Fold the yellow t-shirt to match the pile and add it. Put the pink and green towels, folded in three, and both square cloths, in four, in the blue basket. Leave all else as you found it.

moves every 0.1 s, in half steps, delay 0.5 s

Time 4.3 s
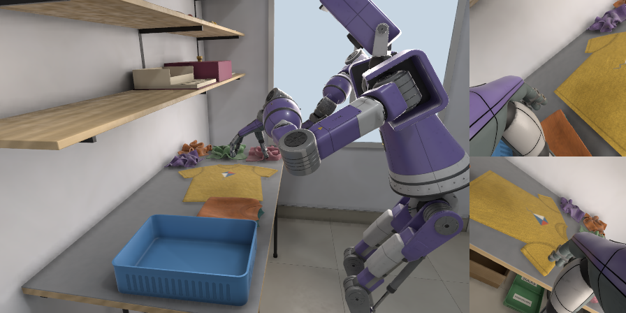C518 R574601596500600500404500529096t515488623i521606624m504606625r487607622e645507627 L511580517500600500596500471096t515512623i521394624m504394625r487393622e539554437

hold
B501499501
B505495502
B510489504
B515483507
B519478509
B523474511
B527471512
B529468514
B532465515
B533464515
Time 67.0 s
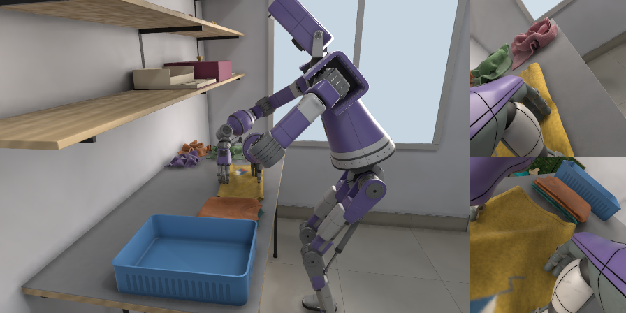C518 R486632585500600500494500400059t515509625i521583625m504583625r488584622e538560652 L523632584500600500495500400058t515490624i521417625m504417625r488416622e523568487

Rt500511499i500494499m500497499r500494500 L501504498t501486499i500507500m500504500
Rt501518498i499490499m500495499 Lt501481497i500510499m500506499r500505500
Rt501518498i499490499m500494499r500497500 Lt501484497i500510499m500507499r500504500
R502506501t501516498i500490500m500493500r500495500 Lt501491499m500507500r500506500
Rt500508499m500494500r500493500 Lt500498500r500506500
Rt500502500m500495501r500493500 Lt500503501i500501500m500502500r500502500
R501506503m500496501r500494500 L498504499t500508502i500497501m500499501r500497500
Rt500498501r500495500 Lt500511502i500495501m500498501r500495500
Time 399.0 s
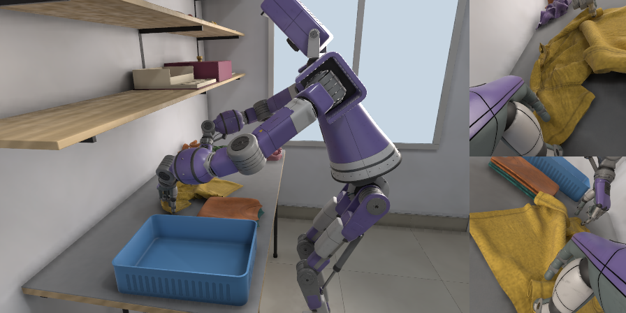C518 R463629590500600500480500402018t515524624i516570625m507544575r490541566e533561624 L434631514500600500542500409023t515480624i515427626m506457574r490460566e506563462

Rt500506499i500495499m500500499 Lt500494499i500506499
Rt501512497i501489497m500500497r500500497 Lt501487498i501512498m500500497r500500497
Rt501517496i502484496 Lt501483496i502518496
Rm500500497r500500497 Lt501486496i502516496m501500497r500500497
Ri501492498m500500497r500500497 Lt501489497i501511497m501500497r500500497
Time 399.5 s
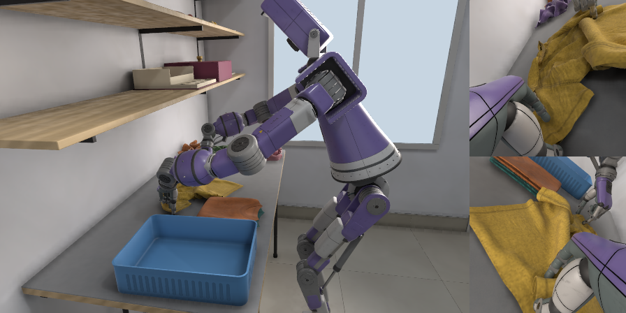C518 R463631590500600500480500402018t515524624i516570625m507544575r490541566e533562623 L434633514500600500542500409022t515480624i515427625m506457574r490460566e506563462

Rt500507498i500494498m500500497 L500500500m500500497r500500497
Ri501493498m500500497r500500497 Li501505499m500500497r500500497
Rt501508498m500500497r500501497 Lt501494499i501506499m500500497r500499497
Rt501509498i502492498m500500497 Lt501493498i501507498m500500497
Ri501491497m500500497r500501497 Lt501492498i501508497m500500497r500499498
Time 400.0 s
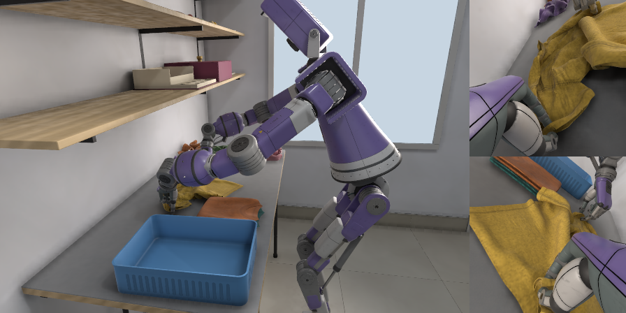C518 R463631590500600500480500402000t516539621i517555622m507544570r490541562e533562623 L434633514500600500542500409000t516462621i517445622m507457570r490460562e506563462

Rt500510497i501490497m500500497 Lt501491498i501509497r500499498
Ri501489496m500500497r500501498 Lm500499498
Rt501511496m500501498 Lt501491497i502510497r500499499
Ri502489496 Lt501490496i502511496m500499499r500499499
R500502500 Lm500499499
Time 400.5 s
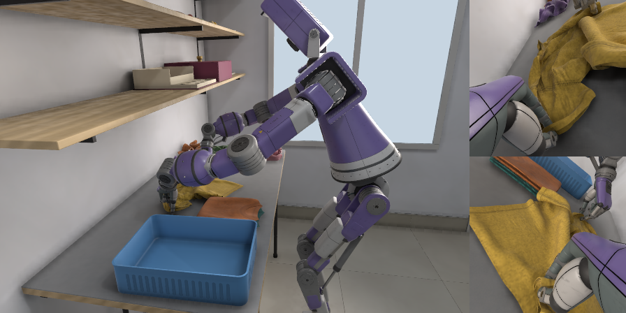C518 R463631590500600500480500402000t516539622i517556623m507544566r490542558e533562623 L434633514500600500542500409000t516461621i517445623m507457565r490459558e506563462

L500502500t501489497
Rt501512496
R499496502i502489496 L500498500
R499484508 L501484504t501489496i502512496
R498468516i502488496 L500466506t501489496
R499462521t500512495i501488495 L499456508t501488496i502513495e493478483
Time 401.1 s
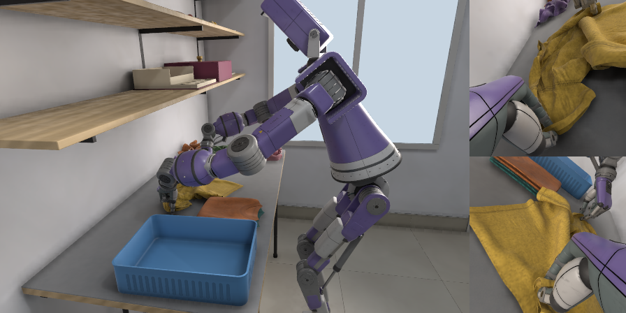C518 R463631590500600500480500402000t516539623i517555624m507545563r490543556e533562623 L434633514500600500542500409000t516461622i517445623m507455563r490457556e506563462

R501460522t500513495i501487495 L501456509e493476483
R501462520 L499456508i502513495
R500464517e503478520 L502460507
R500476513 L501474504
Lt501487495
